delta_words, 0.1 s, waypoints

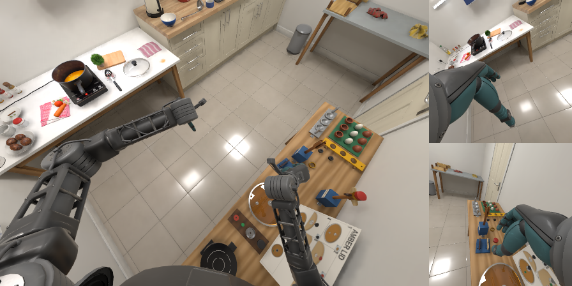R 322 620 145, 13 94 33, 97 -19 17, 41, tips 15 18 124, 24 73 126, 6 75 125, -10 40 66. L -140 596 362, 14 99 1, 75 -10 -65, 96, tips 15 12 123, 21 -106 124, 4 -106 125, -13 -107 122. Base. Camera 1011, 0 92 39, 100 0 0

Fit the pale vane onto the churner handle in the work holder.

R right 30 down 30 away 10 tipaway 6 cw 13 close 17t500509500i500492500m500492500r500500500 L right 0 B500500500
